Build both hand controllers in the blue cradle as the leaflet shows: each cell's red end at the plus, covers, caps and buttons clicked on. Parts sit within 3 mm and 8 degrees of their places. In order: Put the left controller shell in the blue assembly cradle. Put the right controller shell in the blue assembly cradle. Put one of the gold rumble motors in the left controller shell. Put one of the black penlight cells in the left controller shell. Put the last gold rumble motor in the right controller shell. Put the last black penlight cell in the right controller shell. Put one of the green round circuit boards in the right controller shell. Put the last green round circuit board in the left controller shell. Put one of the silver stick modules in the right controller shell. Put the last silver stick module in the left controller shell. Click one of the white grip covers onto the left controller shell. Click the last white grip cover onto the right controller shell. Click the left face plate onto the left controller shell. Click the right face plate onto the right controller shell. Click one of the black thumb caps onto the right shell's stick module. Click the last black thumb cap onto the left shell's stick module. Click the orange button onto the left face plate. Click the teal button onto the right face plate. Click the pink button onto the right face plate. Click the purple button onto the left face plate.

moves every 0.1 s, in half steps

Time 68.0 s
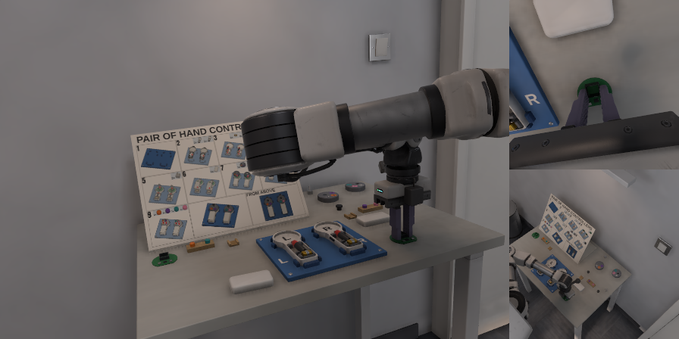C514 R573587425501600499595500530020e503518368

R496478500
R488454503
R458442511497500499500
R424446520495500499500
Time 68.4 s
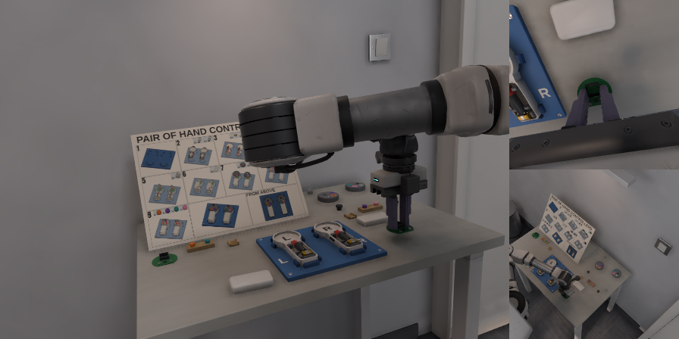C514 R569580426501600499595500530020e502513366

R392464530491500496500e493478450
R376484535489500497500
R375500533490500499500
R387508530493500500500
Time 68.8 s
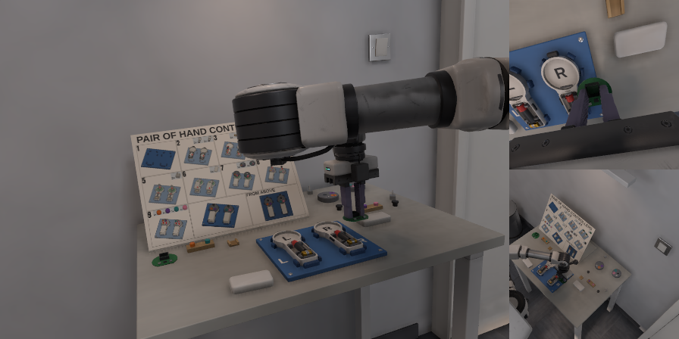C514 R546575433503600492595500530020e502509358

R420516522495498499500
R453520512
R480514505
R494506501
